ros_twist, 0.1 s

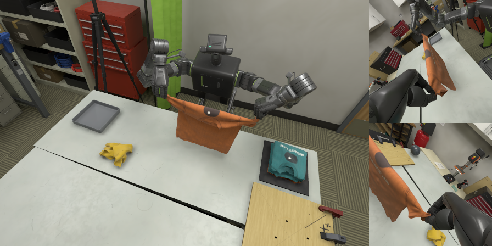R 571 -133 364, -1 0 -100, 91 41 -1, 0, tips 14 41 125, 19 54 126, 5 48 126, -13 47 122, -27 49 110. L 542 315 364, -1 0 -100, -24 97 0, 0, tips 15 -39 126, 17 -51 126, 6 -45 63, -10 -43 56, -22 -41 51. Base. Camera 1289 230 1026, -64 -23 -73, -36 93 2

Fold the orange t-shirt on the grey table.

right_twist: {linear: {x: 0.002, y: -0.001, z: -0.006}, angular: {x: 0.00, y: 0.00, z: 0.00}}
right_gripper: {position: 0.000}
right_thumb: {thumb_x: 0.000, thumb_y: 0.000, thumb_z: 0.000}
right_index: {index_x: 0.000, index_y: 0.000, index_z: 0.000}
right_middle: {middle_x: 0.000, middle_y: 0.000, middle_z: 0.000}
right_ring: {ring_x: 0.000, ring_y: 0.000, ring_z: 0.000}
right_little: {little_x: 0.000, little_y: 0.000, little_z: 0.000}
left_twist: {linear: {x: 0.002, y: 0.001, z: -0.005}, angular: {x: 0.00, y: 0.00, z: 0.00}}
left_gripper: {position: 0.000}
left_thumb: {thumb_x: 0.000, thumb_y: 0.000, thumb_z: 0.000}
left_index: {index_x: 0.000, index_y: 0.000, index_z: 0.000}
left_middle: {middle_x: 0.000, middle_y: 0.000, middle_z: 0.000}
left_ring: {ring_x: 0.000, ring_y: 0.000, ring_z: 0.000}
left_little: {little_x: 0.000, little_y: 0.000, little_z: 0.000}
cmd_vel: {linear: {x: 0.000, y: 0.000}, angular: {z: 0.00}}
